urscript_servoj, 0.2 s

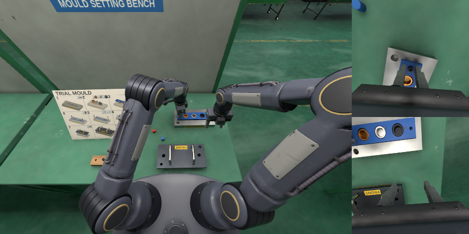R joints -7 22 -1 114 -26 50 24, 403 -201 151, 0 0 -100, 0 -100 0, 64. L joints -35 66 -20 71 1 53 125, 543 -24 58, 0 -1 -100, 98 19 0, 21. Torso joints 577. Base. Head 0 54. Camera 46 -1 730, 58 0 -81, 0 -100 0
servoj([-0.1224, 0.3798, -0.0225, 1.9900, -0.4597, 0.8643, 0.4200]) # right
rq_move(107) # right
servoj([-0.6078, 1.1494, -0.3500, 1.2348, 0.0088, 0.9294, 2.1893]) # left
rq_move(206) # left
set_torso([0.577])
set_base([0.000, 0.000, 0.0000])
set_head([-0.0016, 0.9502])

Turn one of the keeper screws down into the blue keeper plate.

servoj([-0.6427, 1.1643, -0.4152, 1.2345, 0.0855, 0.9293, 2.4247]) # left
set_head([-0.0042, 0.9474])
